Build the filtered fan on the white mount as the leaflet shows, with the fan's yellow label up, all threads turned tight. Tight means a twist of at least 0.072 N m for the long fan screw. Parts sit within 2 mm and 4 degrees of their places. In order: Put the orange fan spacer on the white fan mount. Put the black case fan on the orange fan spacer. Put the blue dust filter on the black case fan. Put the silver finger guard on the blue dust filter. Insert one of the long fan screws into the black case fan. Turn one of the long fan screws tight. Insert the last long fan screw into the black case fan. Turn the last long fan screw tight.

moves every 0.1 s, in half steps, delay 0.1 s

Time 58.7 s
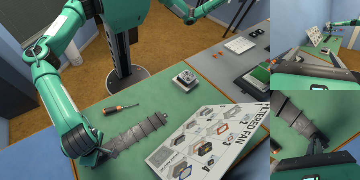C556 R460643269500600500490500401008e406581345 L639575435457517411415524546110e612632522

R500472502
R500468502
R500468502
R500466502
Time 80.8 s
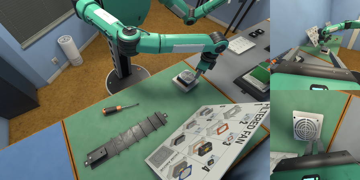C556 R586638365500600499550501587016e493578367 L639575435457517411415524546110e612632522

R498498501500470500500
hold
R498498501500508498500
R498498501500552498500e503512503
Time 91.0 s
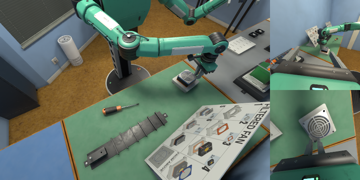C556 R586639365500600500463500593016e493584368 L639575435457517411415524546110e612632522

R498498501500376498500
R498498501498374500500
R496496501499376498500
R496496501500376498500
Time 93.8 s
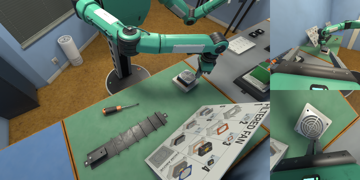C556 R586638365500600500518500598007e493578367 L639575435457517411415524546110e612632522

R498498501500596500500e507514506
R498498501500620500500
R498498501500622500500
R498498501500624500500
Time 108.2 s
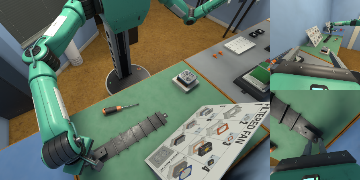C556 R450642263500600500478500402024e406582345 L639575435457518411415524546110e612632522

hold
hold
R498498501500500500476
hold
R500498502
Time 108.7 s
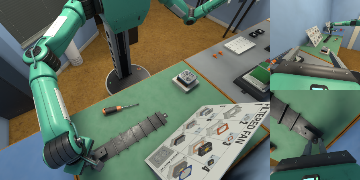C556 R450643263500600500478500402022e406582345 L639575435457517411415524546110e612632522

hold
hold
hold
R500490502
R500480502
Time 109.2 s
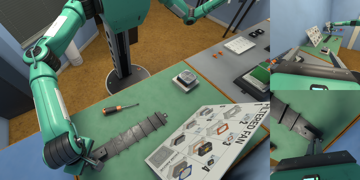C556 R450643263500600500478500402008e406582345 L639575435457517411415524546110e612632522

R500472502
R497468503
R497468503
R498466501
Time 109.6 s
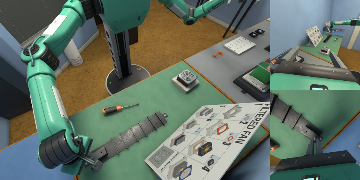C556 R450638263500600500478500402008e405580345 L639575435457517411415524546110e612632522

R501452502
R506440508500498500500
R526440529498486500500
R551454552500472500500
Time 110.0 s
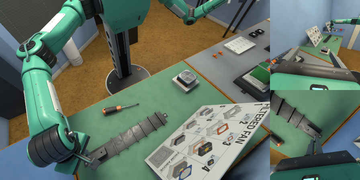C556 R451628264500600500479500402008e405576345 L639575435457518411415524546110e612632522

R569474567500452500500
R578492576500438500500
R581500579500430500500
R583500579500430500500
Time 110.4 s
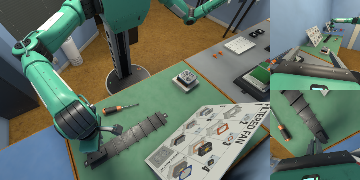C556 R466623278500600499516499401008e402575346 L639575435457517411415524546110e612632522

R583500579502430500500
R583498579502430500500e526496494
R582498581500430500500
R582498581500430498500
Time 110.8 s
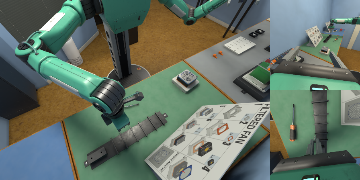C556 R484624295500600499563500422008e405575345 L639575435457517411415524546110e612632522

R581500579502430499500
R581500579502430500500
R581500579500430500500
R581498579500432500500
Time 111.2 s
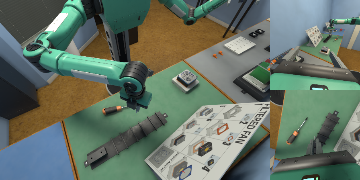C556 R501624311499600500593500463008e413575343 L639575435457517411415524546110e612632522

R580498581500430498500
R581500579500430498500
R579500578500430500500
R581500579500430500500
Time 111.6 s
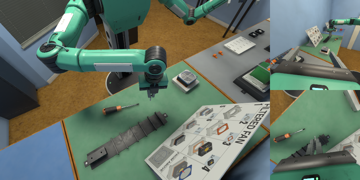C556 R518624328500600500599500513008e425576342 L639575435457517411415524546110e612632522

R581498579500432498500
R581498579500432498500
R579498578500430500500
R579498578500430500500
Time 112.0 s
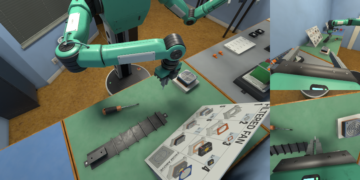C556 R536624344500600500580500559008e441576343 L639575435457517411415524546110e612632522

R579500578500430500500
R579500578500430498500
R572502572500430498500
R561506561500432498500
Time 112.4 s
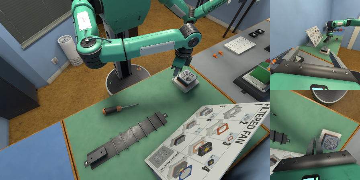C556 R553625360500600500541500591008e459576347 L639575435457517411415524546110e612632522

R542508544500444500500
R524508527500460500500
R509504513500478498500
hold
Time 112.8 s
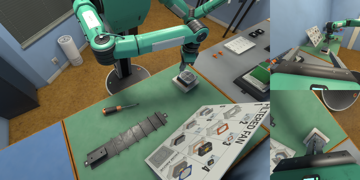C556 R561627369499600500505500600008e470576352 L639575435457517411415524546110e612632522

hold
hold
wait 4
R496498499
hold
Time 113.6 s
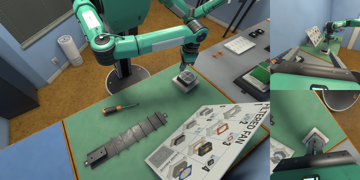C556 R561627369500600500504500600008e470576352 L639575435457517411415524546110e612632522

hold
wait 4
R497498503498498500500
R495498503498496500500
R495500503500496500500
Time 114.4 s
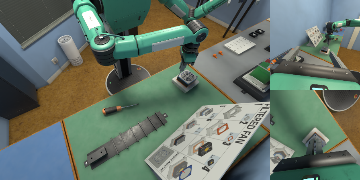C556 R561627369500600499503501600008e470576352 L639575435457517411415524546110e612632522

R496500501500496500500
R497500503500496500500
R497500503500496500500
R495500503500496500500
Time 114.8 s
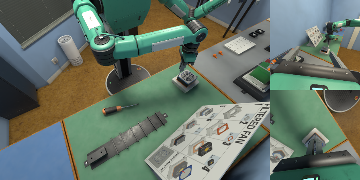C556 R561627369500600500501500600008e470576352 L639575435457517411415524546110e612632522

R495500503500496500500
R496500501
R498502501
R498504501
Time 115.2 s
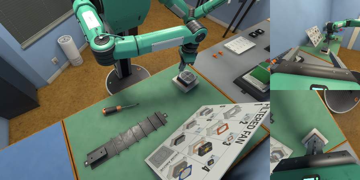C556 R560628369500600500498500600008e469577352 L639575435457517411415524546110e612632522

R498506501
R498506501
R496506499
R496504501
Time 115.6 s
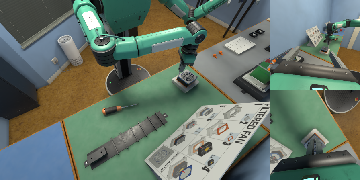C556 R561629369500600500498500600008e469577352 L639575435457517411415524546110e612632522

hold
R498498501
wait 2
R498502501
R498506501
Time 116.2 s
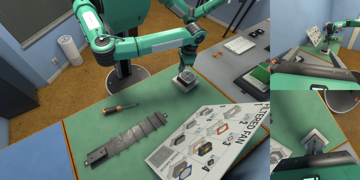C556 R560630369500600500499500600008e469578352 L639575435457517411415524546110e612632522

R498508501
R496506499
hold
hold
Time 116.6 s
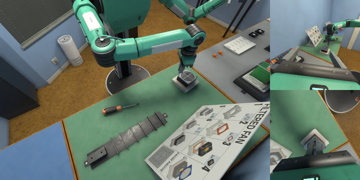C556 R560632369500600500498500600008e469579352 L639575435457517411415524546110e612632522

R498498501
hold
R498500501
R498506501
R498516501
R498520500
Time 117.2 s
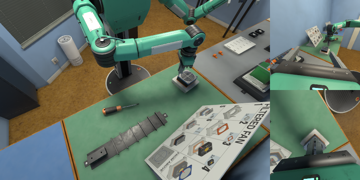C556 R560633369500600500498500600008e469579352 L639575435457517411415524546110e612632522

R498518500
R498512501
R498508501
R496506501
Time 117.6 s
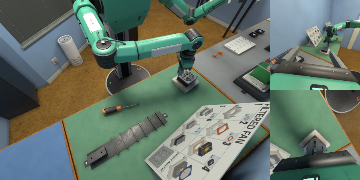C556 R561636369500600500498500600008e469581352 L639575435457517411415524546110e612632522

R496506501
R496506501
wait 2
R498500501500500500500
R496496501
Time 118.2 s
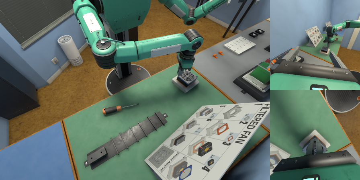C556 R560637369500600499498501600008e469581352 L639575435457517411415524546110e612632522

R496494501
hold
R498494501
hold
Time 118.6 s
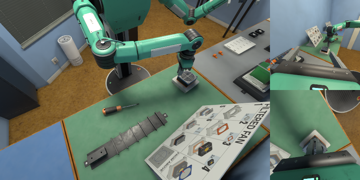C556 R560636369500600499499501600008e469581352 L639575435457517411415524546110e612632522

R498500501
R498504501
R498506501
R498506501
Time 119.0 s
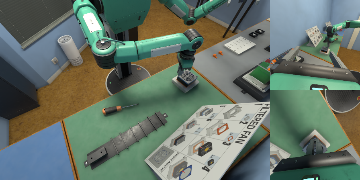C556 R560637369500600499499501600008e469581352 L639575435457517411415524546110e612632522

hold
hold
hold
R496500501
R496496501
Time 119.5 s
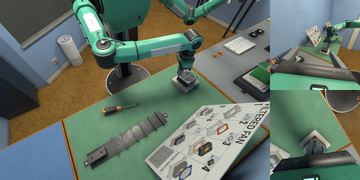C556 R560637369500600499499501600008e469581352 L639575435457517411415524546110e612632522

R496494501
hold
R496494501
hold
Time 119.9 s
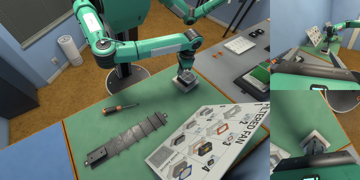C556 R560636369500600499499501600008e469581352 L639575435457517411415524546110e612632522

R496500501
R498504501
R498506501
R498506501
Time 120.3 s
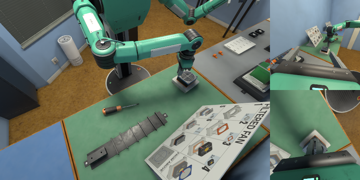C556 R560637369500600499499501600008e469581352 L639575435457517411415524546110e612632522

hold
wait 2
R496502501
R496504501
R496506501
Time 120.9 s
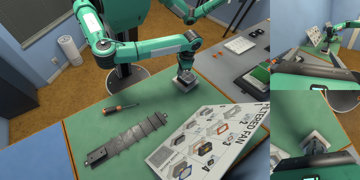C556 R560638369500600499499501600008e469582352 L639575435457517411415524546110e612632522

R498506501
hold
hold
hold
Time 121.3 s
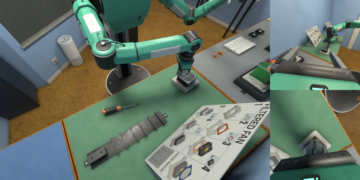C556 R560639369500600499499501600008e469582352 L639575435457517411415524546110e612632522

R496500501502550500500
R496500501502600500500
R496500501502624500500
R496500499500624500500
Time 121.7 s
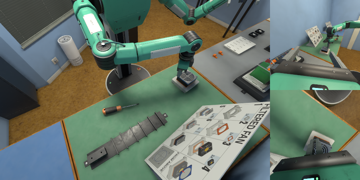C556 R560639369500600500542500591008e469583352 L639575435457517411415524546110e612632522

R496500499500624500500
R496500499502626500500
R496500499502626500500
R496500499500624500500
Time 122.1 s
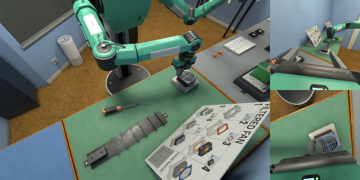C556 R560639369500600500597500524008e469585352 L639575435457517411415524546110e612632522

R496500499500624502500
R494500499502624500500
R494500499502626500500
R494500499500626500500
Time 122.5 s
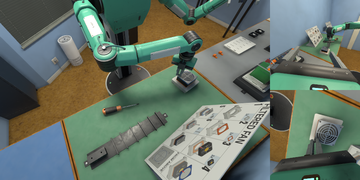C556 R560639369500600500579500439008e469587353 L639575435457517411415524546110e612632522

R496500499500624502500
R494500499501624502500
R494500500502624500500
R494500500500626500500
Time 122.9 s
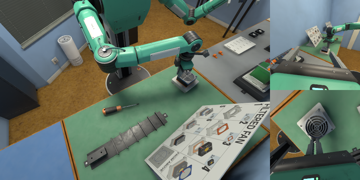C556 R560639369500600500502500400008e469589353 L639575435457517411415524546110e612632522

R496500501500626502500
R496500501501624502500
R496500501502622500500
R496500501502624500500
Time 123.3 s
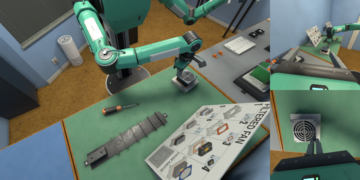C556 R560639369500600500423500436008e469592354 L639575435457517411415524546110e612632522

R496500501500624500500
R496500501500626500500
R496500501502626500500e506528510
R498500501502624500500
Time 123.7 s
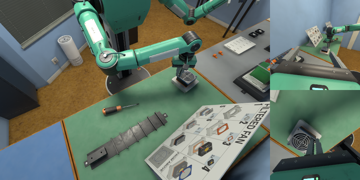C556 R560639369500600499402500520008e469596355 L639575435457517411415524546110e612632522

R498500501502624500500
R498500501502616500500
R498500501500576500500
R498500501500530500510
